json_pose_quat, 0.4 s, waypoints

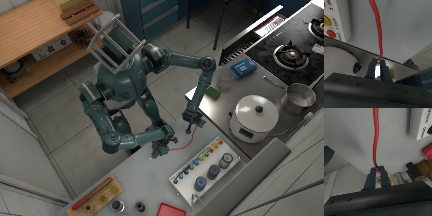R 441 -115 111, 0 -50 -87, 99 -15 9, 14. L 452 244 102, 5 49 -87, -99 -10 -11, 13. Base. Camera 839 -303 1424, -41 28 -87, 63 78 -5
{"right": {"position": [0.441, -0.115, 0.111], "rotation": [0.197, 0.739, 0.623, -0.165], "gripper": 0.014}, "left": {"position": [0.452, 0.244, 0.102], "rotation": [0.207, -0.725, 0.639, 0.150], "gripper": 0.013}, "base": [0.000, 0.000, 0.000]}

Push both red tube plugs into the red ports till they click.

{"right": {"position": [0.468, -0.065, 0.172], "rotation": [0.118, 0.830, 0.545, -0.001], "gripper": 0.001}, "left": {"position": [0.470, 0.242, 0.148], "rotation": [0.135, -0.829, 0.543, -0.012], "gripper": 0.000}}
